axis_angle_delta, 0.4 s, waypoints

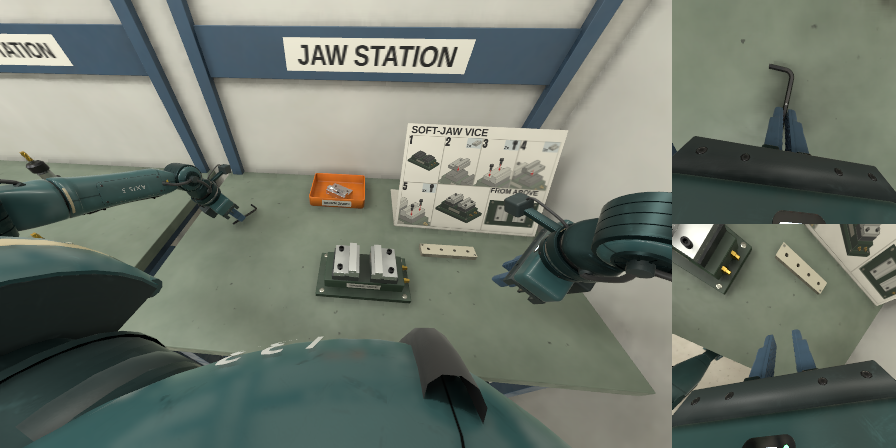R 410 -183 174, 37 5 -93, 84 -45 31, 24. L 478 491 28, 38 -14 -91, -34 -94 0, 6. Base. Head 20 46. Camera 105 28 521, 65 24 -72, 35 -94 0

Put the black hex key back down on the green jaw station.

right position: 0.0 0.0 0.0
left position: 0.0 0.0 -0.6; gripper: 0.0
base: 0.0 0.0 0.0
